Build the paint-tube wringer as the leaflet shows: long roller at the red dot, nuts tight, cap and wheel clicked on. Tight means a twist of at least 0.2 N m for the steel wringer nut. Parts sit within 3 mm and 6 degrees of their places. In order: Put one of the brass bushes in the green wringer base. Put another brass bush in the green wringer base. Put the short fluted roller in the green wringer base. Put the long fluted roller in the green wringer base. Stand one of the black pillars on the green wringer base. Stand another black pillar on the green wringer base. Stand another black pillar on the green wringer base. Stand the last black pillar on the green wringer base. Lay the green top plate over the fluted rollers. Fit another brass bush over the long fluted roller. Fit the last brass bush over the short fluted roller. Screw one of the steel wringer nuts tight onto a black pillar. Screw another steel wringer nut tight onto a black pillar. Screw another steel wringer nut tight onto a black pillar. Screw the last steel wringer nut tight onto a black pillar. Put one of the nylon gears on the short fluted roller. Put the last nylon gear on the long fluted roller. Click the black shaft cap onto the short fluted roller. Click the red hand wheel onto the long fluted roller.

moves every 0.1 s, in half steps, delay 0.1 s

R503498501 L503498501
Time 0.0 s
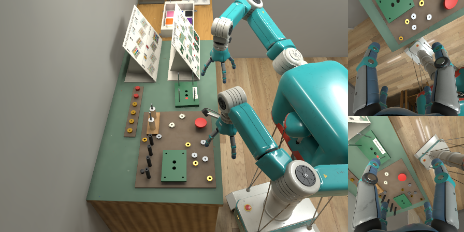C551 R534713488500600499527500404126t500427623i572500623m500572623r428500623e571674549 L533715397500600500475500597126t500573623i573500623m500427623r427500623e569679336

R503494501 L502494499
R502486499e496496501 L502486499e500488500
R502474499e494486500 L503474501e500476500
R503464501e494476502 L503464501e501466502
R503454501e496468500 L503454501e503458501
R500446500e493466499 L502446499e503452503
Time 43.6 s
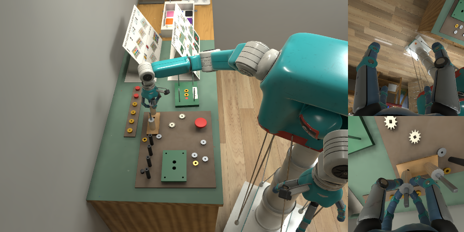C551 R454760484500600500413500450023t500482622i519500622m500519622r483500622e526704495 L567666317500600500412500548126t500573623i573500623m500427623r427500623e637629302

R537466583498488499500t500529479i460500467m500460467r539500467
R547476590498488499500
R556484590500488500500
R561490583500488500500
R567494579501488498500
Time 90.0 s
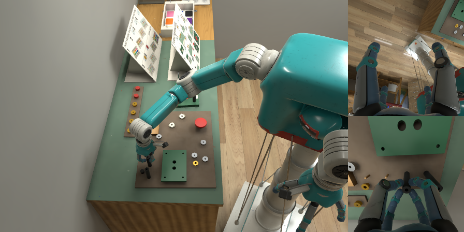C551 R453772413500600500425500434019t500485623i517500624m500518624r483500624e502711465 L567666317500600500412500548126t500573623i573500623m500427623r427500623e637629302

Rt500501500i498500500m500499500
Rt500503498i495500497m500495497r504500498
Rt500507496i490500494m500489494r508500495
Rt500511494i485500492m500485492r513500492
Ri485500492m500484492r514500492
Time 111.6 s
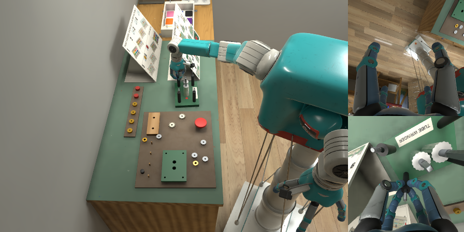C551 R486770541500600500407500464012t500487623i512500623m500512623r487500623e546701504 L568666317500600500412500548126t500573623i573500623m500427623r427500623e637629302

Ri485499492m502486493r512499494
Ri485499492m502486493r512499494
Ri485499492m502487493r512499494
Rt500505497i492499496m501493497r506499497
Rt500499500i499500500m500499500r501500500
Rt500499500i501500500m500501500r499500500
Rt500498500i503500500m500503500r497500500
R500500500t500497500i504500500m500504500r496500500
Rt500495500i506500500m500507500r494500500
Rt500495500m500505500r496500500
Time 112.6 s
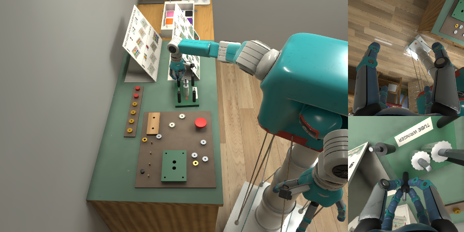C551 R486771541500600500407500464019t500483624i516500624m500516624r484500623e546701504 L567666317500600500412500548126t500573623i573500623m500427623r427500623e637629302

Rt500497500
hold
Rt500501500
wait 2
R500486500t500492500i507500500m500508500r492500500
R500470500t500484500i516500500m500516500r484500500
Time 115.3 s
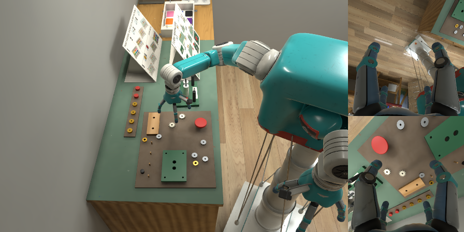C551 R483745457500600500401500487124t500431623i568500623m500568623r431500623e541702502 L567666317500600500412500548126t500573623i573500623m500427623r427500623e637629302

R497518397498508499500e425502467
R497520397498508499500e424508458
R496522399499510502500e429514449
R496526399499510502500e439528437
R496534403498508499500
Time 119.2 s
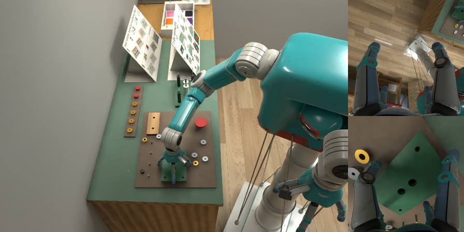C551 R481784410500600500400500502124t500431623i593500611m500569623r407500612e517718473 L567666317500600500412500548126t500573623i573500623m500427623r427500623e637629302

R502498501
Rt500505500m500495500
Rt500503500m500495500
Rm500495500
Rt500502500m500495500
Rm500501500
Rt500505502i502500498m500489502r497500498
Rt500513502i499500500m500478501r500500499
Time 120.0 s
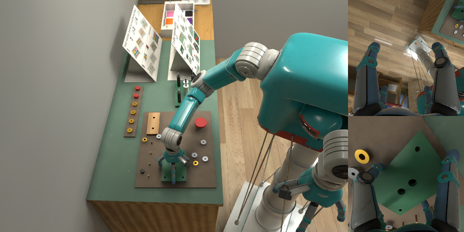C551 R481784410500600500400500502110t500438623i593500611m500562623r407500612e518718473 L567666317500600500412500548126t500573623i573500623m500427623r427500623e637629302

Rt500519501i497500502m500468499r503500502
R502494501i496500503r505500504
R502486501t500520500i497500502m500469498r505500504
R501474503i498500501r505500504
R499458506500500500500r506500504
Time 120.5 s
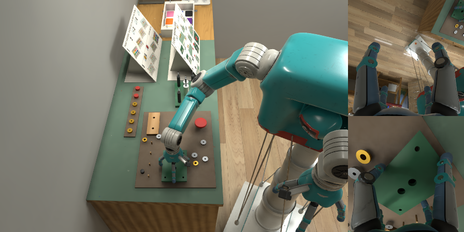C551 R482783410500600500400500502106t500440624i586500617m500559623r410500614e517718473 L567666317500600500412500548126t500573623i573500623m500427623r427500623e637629302

R502444525i501500499r506500504
R507434552
R512434578i503500498r505500503
R513440590
R514444599500498500500
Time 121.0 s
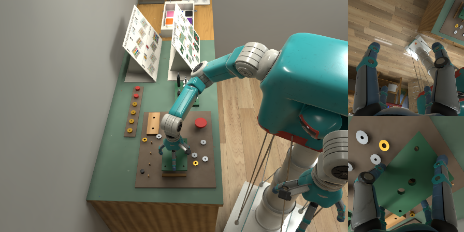C551 R483770420500600500400500502106t500440624i582500620m500559623r416500618e519711484 L567666317500600500412500548126t500573623i573500623m500427623r427500623e637629302

R514450599
R515454602
R516456604
R514458608
R515460606e572456544
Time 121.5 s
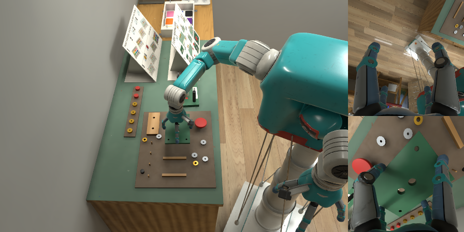C551 R486759445500600500400500501106t500440624i582500619m500559623r417500618e532696504 L567666317500600500412500548126t500573623i573500623m500427623r427500623e637629302

R515462606501498498500e587488527
R515464606e592512510
R514468608e587520498
R514470608500500500500e575524491
R516470609e561514491
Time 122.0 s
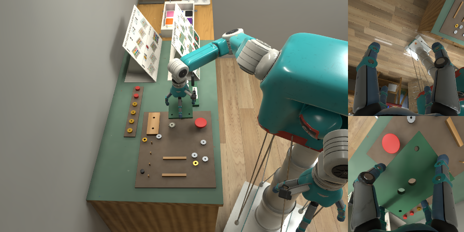C551 R490749476500600500400500500106t500440624i582500619m500559623r417500618e554693510 L567666317500600500412500548126t500573623i573500623m500427623r427500623e637629302

R514474608e545508492
R514476608e534498498
R516480609500498500500e525500498
R516484609e517494501
R515492606e506498501
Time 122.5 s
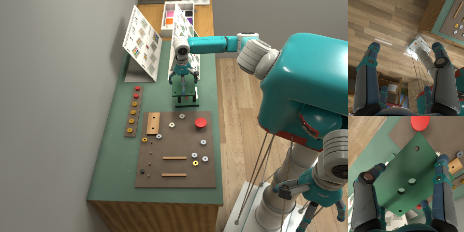C551 R493744503500600499400500499106t500440624i582500619m500559623r417500618e566695508 L567666317500600500412500548126t500573623i573500623m500427623r427500623e637629302

R512504594e499506497
R508518563503498499500e495510496
R504522535e495506496
R500520513e497506497
R501514503
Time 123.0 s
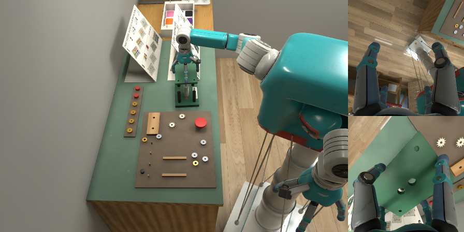C551 R497747526500600500400500498106t500440624i583500619m500559623r417500618e566696508 L567666317500600500412500548126t500573623i573500623m500427623r427500623e637629302

hold
hold
hold
hold
hold
hold
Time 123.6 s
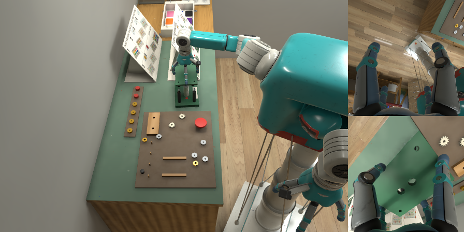C551 R497749527500600500400500498106t500440624i583500619m500559623r417500618e566696507 L567666317500600500412500548126t500573623i573500623m500427623r427500623e637629302

R500498500497500501500
R497504501495500502500
R497518501495500502500
R500530500495500502500
R503534499496500500500
R502530501496500500500
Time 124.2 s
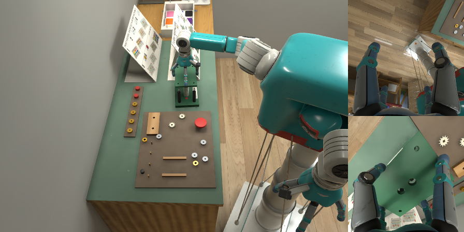C551 R496754527499600496400499498106t500440624i583500619m500559623r417500618e566698506 L567666317500600500412500548126t500573623i573500623m500427623r427500623e637629302

R500520500
R500514500
R500508500
R502502501
R500498500
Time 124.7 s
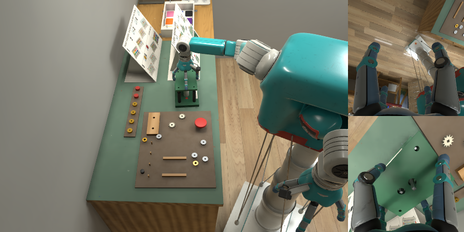C551 R496761527499600494400499498106t500440624i583500619m500559623r417500618e565701505 L567666317500600500412500548126t500573623i573500623m500427623r427500623e637629302

hold
hold
hold
hold
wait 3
R500504500
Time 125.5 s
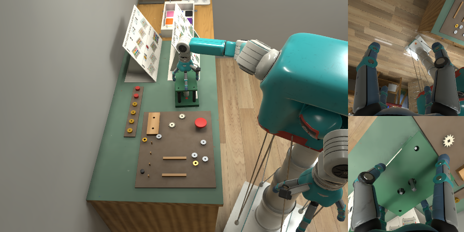C551 R496761527499600495400499498106t500440624i583500619m500559623r417500618e564701505 L567666317500600500412500548126t500573623i573500623m500427623r427500623e637629302

R500514500
R501518498
R501516498
R501510498
R500506500
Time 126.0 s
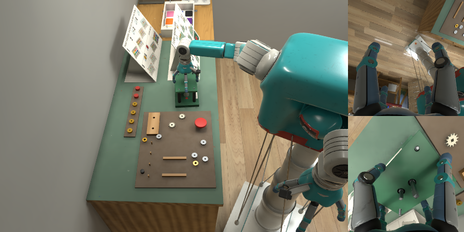C551 R496765527499600494400499498106t500440624i586500617m500559623r418500619e564702504 L567666317500600500412500548126t500573623i573500623m500427623r427500623e637629302

R500506500
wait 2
R501502498
R503500497500498500500
R503500499
hold
R501494503
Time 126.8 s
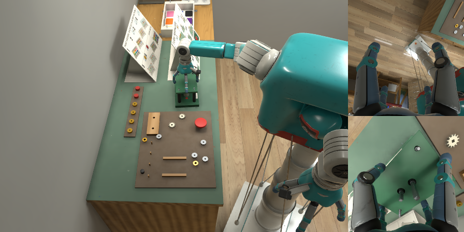C551 R497766527499600494400499497106t500439623i585500618m500559623r417500619e564703504 L567666317500600500412500548126t500573623i573500623m500427623r427500623e637629302

R499494502
R497494501499502502500
hold
R498494499500502500500
R499494497500502500500
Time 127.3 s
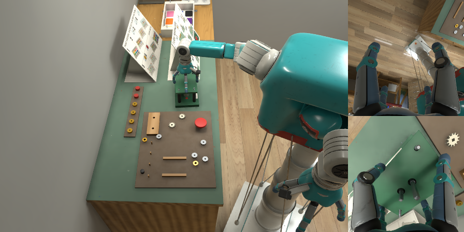C551 R496766527498600494400498498106t500439623i584500618m500558623r417500619e564703503 L567666317500600500412500548126t500573623i573500623m500427623r427500623e637629302

hold
R499494497
R501494498500500500500
R500494500
R500494500500498500500
hold
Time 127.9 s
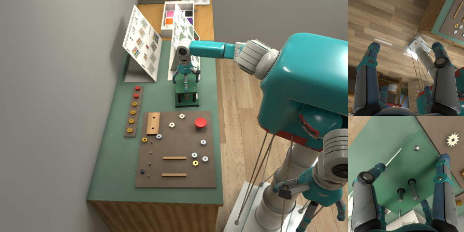C551 R496766527499600494400499498106t500439623i584500618m500558623r417500619e564703503 L567666317500600500412500548126t500573623i573500623m500427623r427500623e637629302

hold
R502498501
R500500500
hold
hold
hold
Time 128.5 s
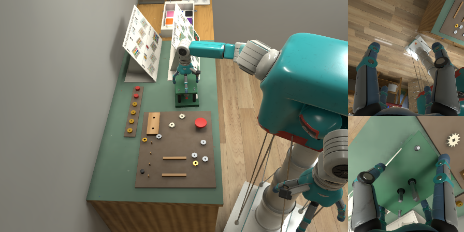C551 R496766527499600495400499497106t500439623i584500618m500558623r417500618e564703503 L567666317500600500412500548126t500573623i573500623m500427623r427500623e637629302

R502500501t500510501i501500500m500485501r502500501
Rt500499500m500500501r500500501
Rt500499500m500502500
Rt500498500m500502500
Rt500497500i499500501m500503500
R500498500t500493500i503500498m500508500r498500499
Ri508500495m500508500r497500498
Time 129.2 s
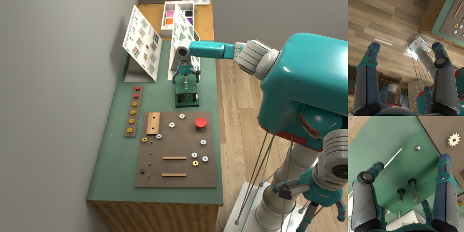C551 R496766527499600494400498497114t500435623i584500618m500563623r416500618e564703503 L567666317500600500412500548126t500573623i573500623m500427623r427500623e637629302

Ri506500496r490500492
Ri509500493
Rr492500493
Ri505500495r494500495
hold
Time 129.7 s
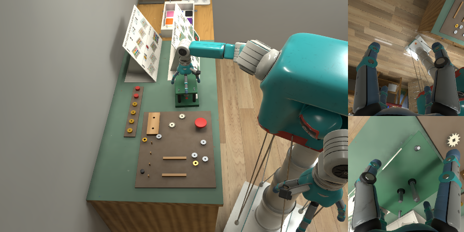C551 R496766527499600494400499497126t500430623i594500611m500570623r410500614e564703503 L567666317500600500412500548126t500573623i573500623m500427623r427500623e637629302

Ri502500498r495500496
Ri503500497r494500495
Rr497500497
R502492501r498500498
R502480501
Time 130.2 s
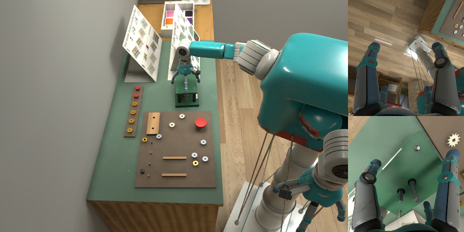C551 R496766526499600494400499497126t500430623i593500611m500570623r405500610e564703503 L567666317500600500412500548126t500573623i573500623m500427623r427500623e637629302

R500466500
R500450500
R500446500r497500497
R500456500
R500474500
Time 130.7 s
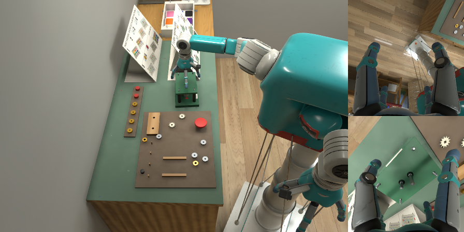C551 R496756526499600494400498497126t500430623i593500611m500570623r406500611e565699506 L567666317500600500412500548126t500573623i573500623m500427623r427500623e637629302

hold
hold
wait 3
R500500500
hold
hold
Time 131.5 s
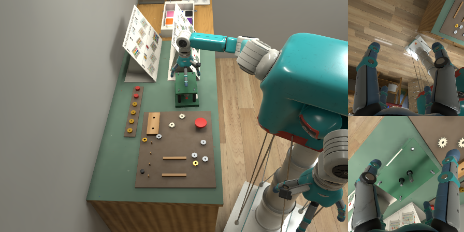C551 R496754527499600494400498497126t500430623i593500611m500570623r406500611e565698506 L567666317500600500412500548126t500573623i573500623m500427623r427500623e637629302

hold
Ri502500498r498500498
Ri497500503m500501500r503500503
Rt500499500i488500508m500502500r512500508
Rt500498500i482500510m500502500r518500511
Rt500498500i483500509m500502500r517500509
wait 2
